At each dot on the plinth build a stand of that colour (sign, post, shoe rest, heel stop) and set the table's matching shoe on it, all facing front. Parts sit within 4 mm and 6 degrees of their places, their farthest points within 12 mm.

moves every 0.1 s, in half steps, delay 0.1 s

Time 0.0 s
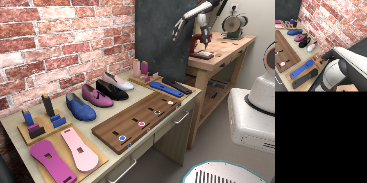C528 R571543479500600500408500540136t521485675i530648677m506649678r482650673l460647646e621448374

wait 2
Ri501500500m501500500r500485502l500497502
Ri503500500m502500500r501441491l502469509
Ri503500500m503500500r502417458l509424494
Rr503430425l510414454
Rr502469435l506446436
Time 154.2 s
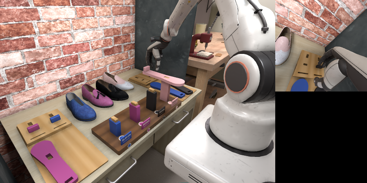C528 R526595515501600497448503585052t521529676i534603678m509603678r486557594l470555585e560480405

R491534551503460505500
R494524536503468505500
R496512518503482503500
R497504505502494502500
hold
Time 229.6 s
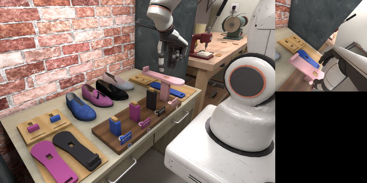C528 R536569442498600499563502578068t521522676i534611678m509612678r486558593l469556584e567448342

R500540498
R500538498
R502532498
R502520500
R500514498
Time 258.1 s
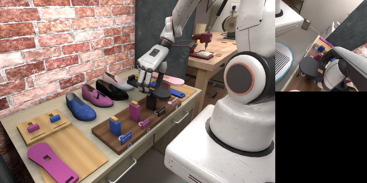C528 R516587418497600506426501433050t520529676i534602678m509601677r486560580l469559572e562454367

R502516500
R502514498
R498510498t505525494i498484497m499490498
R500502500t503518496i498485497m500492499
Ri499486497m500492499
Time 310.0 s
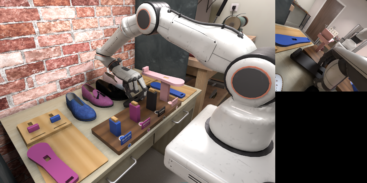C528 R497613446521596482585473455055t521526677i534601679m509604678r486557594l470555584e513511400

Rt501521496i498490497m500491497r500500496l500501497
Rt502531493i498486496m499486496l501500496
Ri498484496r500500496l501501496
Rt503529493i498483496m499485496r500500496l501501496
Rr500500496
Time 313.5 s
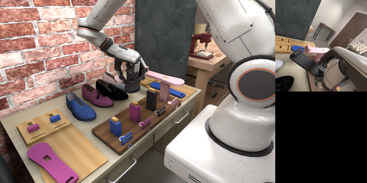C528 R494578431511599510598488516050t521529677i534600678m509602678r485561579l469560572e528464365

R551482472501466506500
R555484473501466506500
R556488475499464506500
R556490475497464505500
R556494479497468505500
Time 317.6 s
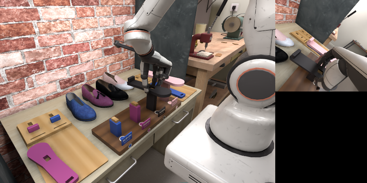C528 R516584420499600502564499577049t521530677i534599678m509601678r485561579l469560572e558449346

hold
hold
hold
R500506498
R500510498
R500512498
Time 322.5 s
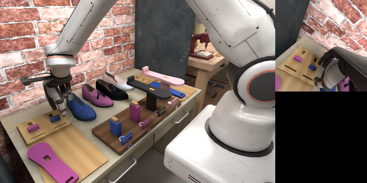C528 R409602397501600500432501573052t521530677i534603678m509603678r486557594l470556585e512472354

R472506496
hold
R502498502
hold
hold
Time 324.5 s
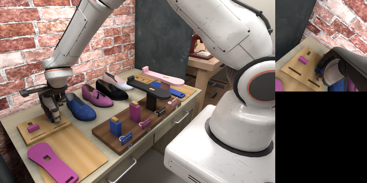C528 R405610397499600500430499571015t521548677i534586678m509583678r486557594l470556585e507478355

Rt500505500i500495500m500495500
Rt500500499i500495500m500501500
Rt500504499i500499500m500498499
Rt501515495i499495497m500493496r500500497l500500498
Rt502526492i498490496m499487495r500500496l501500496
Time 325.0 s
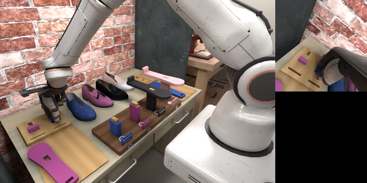C528 R405610397499600500430499571011t521550677i534582678m509582678r486557594l470556584e507478355

Rt503529489i497487495m499485493r500500496
Rr500500496l501501496
Rt503527490i497486495r500500496l501501496
Ri498486495r500501496
Rr500501496l500501497
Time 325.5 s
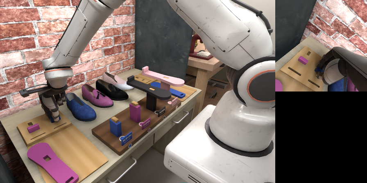C528 R405610397499600500430499571009t522552676i533582678m509582678r486557587l470557578e507478355

R504496501r500501496l500501497
hold
Rr500501496l500501497
hold
hold
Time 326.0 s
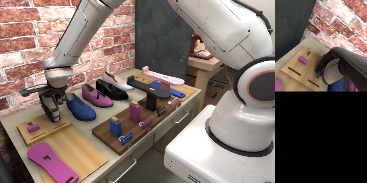C528 R405610397499600500430499571009t522552676i534582678m509582678r486559581l469559573e507478355

R502486500r499502498l500501499
R504470501
R515460507
R530462514
R553456528498500498500
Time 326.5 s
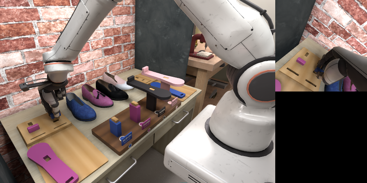C528 R408603399499600500430499571009t522552676i534582678m509582678r485560580l469560572e511473355

R577446541497500497500
R594440551497500497500
R601442554497500495500
R603442555495500495500
R603444555
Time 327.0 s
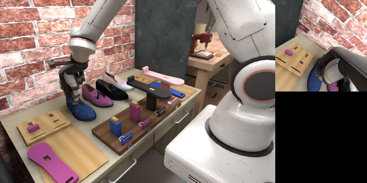C528 R433589411502600497430503571009t522552676i534582678m509582678r485560580l469560572e531460357

R603448553497500495500
R605450553
R605450555497500495500
R605452553
R609456554499500496500
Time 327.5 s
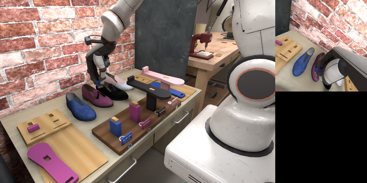C528 R461575425503600495429506571009t522552676i534582678m509582678r485560580l469560572e551452354

R610458552499500496500
R610462552
R613466555
R617472554500500498500
R616476551
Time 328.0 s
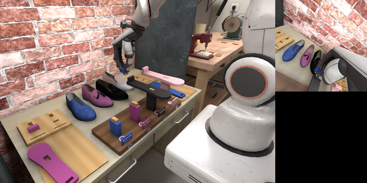C528 R490566439504600495429507570009t522552676i534582678m509582678r485560580l469560572e564449348

R618482552502500498500
R618490552502500500500
R621502548502500500500
R619512546504500501500
R614528539
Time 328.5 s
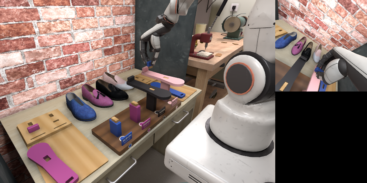C528 R522565452501600497429503570009t522552676i534582678m509582678r485560580l469560572e568448348

R612542532502502500500
R605560524502502500500
R599574517504500501500
R590588509
R581596503
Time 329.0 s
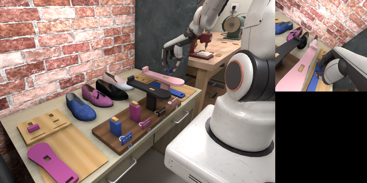C528 R549582459499600499429500570009t522552676i534582678m509582678r485560580l469560572e572451361

R568596496
R559592494
R544574493
R532554494
R517528496
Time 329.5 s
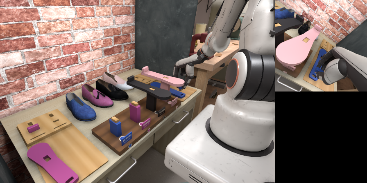C528 R564604458499600500429500570009t522552676i534582678m509582678r485560580l469560572e579458378

hold
hold
hold
hold
Rt502526491m499485493r500501499
R498500498
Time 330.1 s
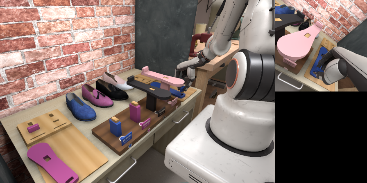C528 R564605458500600500429500570009t522552676i534582678m509582678r485560580l469560572e579458378

R497500497
hold
hold
R500504498500500502500
R498510498502498502500
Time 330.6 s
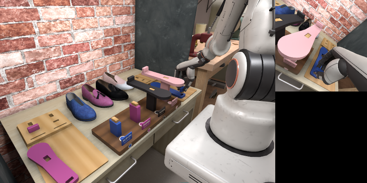C528 R564605458500600500429500570009t522551676i534582678m509581678r486561579l469560572e579459379

R498514498
R499512496
R500510498
R500508498
R500508498
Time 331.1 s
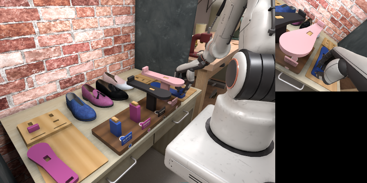C528 R564608458499600500428499570009t522551676i534582678m509581678r486561579l469560572e580460381

R500512498
hold
hold
hold
R498510498
R498514498
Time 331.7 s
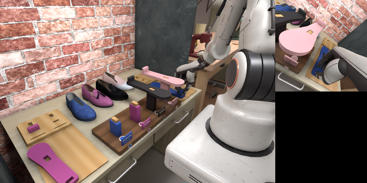C528 R564609458499600501428498570009t522551676i534582678m509581678r486561579l469560572e580460382

R501516496
R501516496
R500512498
R500514498
hold
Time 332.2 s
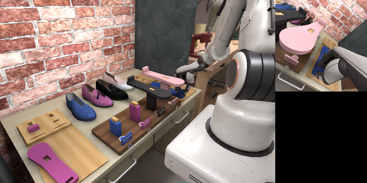C528 R564611458499600501428498570009t521551677i534581678m509581677r486561579l469560572e580461383

hold
R498508498t501521493i498490497m499490496
R498504498t500507498i499497499m500496499
Rt500499500i500501500m500501500
R500504498t500499500i500501500m500501500
R500498498t500499500i500502500m500502500
R500490498t500498500i500502500m500502500
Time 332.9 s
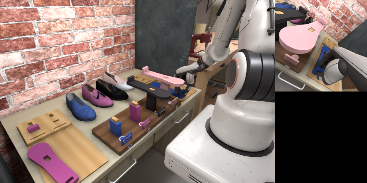C528 R564611458499600501428499570013t521548677i534583678m509583678r486561579l469560572e580461383

R500478500500502500500t500495500i500505500m500506500r500499502l500499502
R500468500500504500500i500505500l500500504
R500464500t500498500i500503500r500497509l500498505
R498470500498502500500r500498506l502497508
R498482500498502500500l501498505
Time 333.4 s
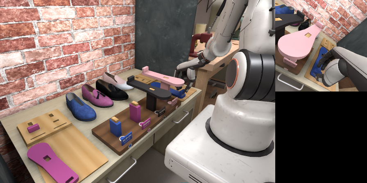C528 R564604458499600500430499571023t521544677i534589678m509589678r486558587l469557578e579458377

Rr500498504
Rr500498504l500500502
Rr500499504l501500502
Rt500504500i500498500m500497500r500501504l501499503
Rt500506500i500496500m500495500
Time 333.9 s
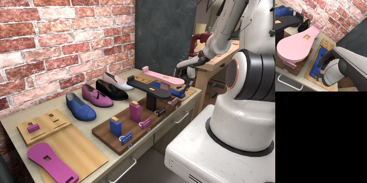C528 R564603458499600500430499572022t521545677i534588678m509588678r486556592l470556583e579458377

Rt500506500i500496500m500495500
Rt500506500i500495500m500495500
Rt500506500i500495500m500495500
Rt500505500i500495500m500495500
Rt500506500i500495500m500494500
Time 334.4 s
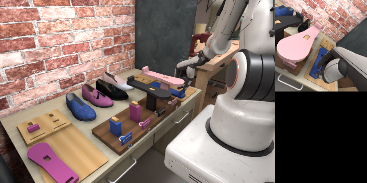C528 R564603458499600500430499572004t521555677i534581678m509580678r486557594l470556584e579458377

Rt500505500i500495500m500494500
Ri500495500
Rt500503499i500499500m500498499
R500500498t501510497i499496499m500495498r500501498l501500498
R503502497t501516494i498493497m500492496r500500496l501500496
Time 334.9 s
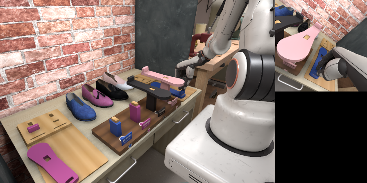C528 R564604458499600500430499572000t522560677i534576678m509574678r486557593l470556584e579458377

R503506495t502523490i497489495m499488494r500500496l501501496
R501508494t501511496i499495498m499495497r500500496l501501496
R501510496t500506498i500497499m499496498r500500496l501501496
R501512496t500501499i501500500m500499500r500501496
R501516496r500501496l500501497
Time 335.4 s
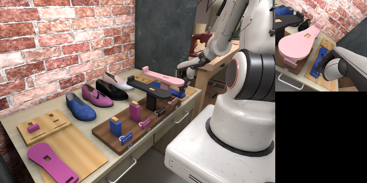C528 R564605457498600500430499572000t521561676i534574677m508573677r486557586l470557577e579458378

R501520494m500500501
R502524492r499502499
R502528492l500500501
R504530491t501513496i499496499m499496498r499501501l500499502
R504534491t503523491i498492497m499492496l500500501
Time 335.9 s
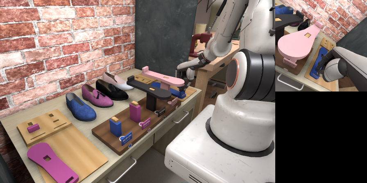C528 R564606458498600501431498572000t521560676i534573677m508572676r486559585l469558577e580459379

R504536491t503528489i497490496m499489495r500501497l501501498
R500500500500500500500t503529489i497490496m500489495l501501497
R500500498498500498500r500501496l500501497
R498502500t503526489r500501497l500501498
Rt503524490i497490496m499490495
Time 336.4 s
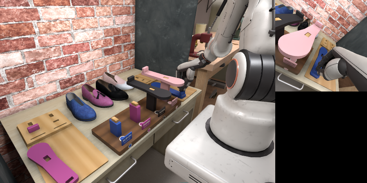C528 R565606457498600501431498572000t522563676i534573677m509571677r486560581l469559574e580459378

Rt502519492i498492497m499492496
Rt501514495i498494498m500494497r500500501l501499501
R498498498t501509497i499496499m500497499r500499502l501499502
R498482498498498500500t500505498i499498499m500499499r500499504l501498504
R498468500t500504498i499498499r500499504l501498504
R498472502t500506498i499497499m500497499r500499504l501499503
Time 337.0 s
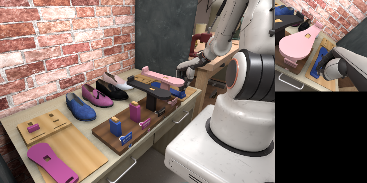C528 R564602457499600500430499571000t522562676i533575678m508573677r486559584l469557577e579457376

Rt501511496i499495498m500495498
R500498498t501513496i499494498m500494498r499500500
Rm500494497l500500499
Rt501510497i499496499m500496498r500501496l500501497
Rt500500499i499500500m500501500
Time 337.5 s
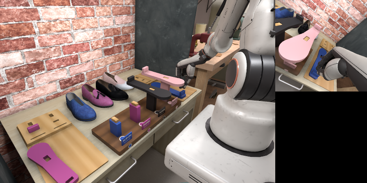C528 R564601457499600500430499571000t522562676i534574678m509572678r486559585l469557577e579457375

Rt500499499i500501500r500500499l501500500
Rr500499504l501499503
Rt500502499i500499500m499500500
R500500500r500500502
R500506498
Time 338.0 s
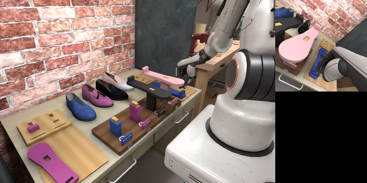C528 R564601457499600500430499571000t522561676i534575678m508573677r486558587l470557579e579457375

R503510497m500499500r500500499
R503512495l500500499
R503510497i499498499
R501512496
R503512497l501500500
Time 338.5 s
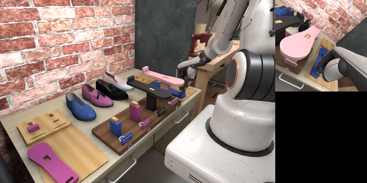C528 R565604457499600500430499571000t522560676i533575678m508572678r486558586l469557578e579458377

R503510497
R500508498
R501510496500500498500m501500500
R501512496
R501514494
